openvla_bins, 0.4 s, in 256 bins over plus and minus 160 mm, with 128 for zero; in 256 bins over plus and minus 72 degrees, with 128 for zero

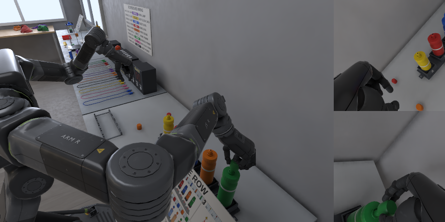R 221 165 608, 1 83 56, 93 19 -30, 21, tips 15 27 124, 24 61 125, 6 64 125, -10 43 56, -22 42 51. L -198 -158 927, 1 83 55, -97 14 -18, 8, tips 15 -30 125, 15 -63 126, 6 -43 75, -10 -40 66, -22 -39 59. Base. Camera 732, -1 -83 -56

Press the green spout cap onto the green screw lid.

127 128 129 128 128 128 16 128 128 128 128 128 128 128 128 128 128 128 128 128 128 128 128 128 128 128 128 128 21 128 128 128 128 128 128 128 128 128 128 128 128 128 128 128 128 128 128
